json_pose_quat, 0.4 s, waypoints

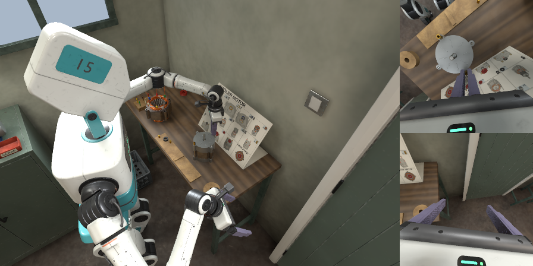R 490 -297 1021, 61 3 -79, 4 -100 0, 128. L 562 210 929, 0 -1 -100, 12 99 -1, 9. Camera 243 -632 1891, 19 65 -73, 96 -28 0
{"right": {"position": [0.490, -0.297, 1.021], "rotation": [0.006, -0.947, -0.021, -0.321], "gripper": 0.128}, "left": {"position": [0.562, 0.210, 0.929], "rotation": [0.001, -0.061, -0.998, 0.003], "gripper": 0.009}}

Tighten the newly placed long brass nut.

{"left": {"position": [0.563, 0.212, 0.929], "rotation": [-0.001, -0.107, -0.994, 0.003], "gripper": 0.024}}
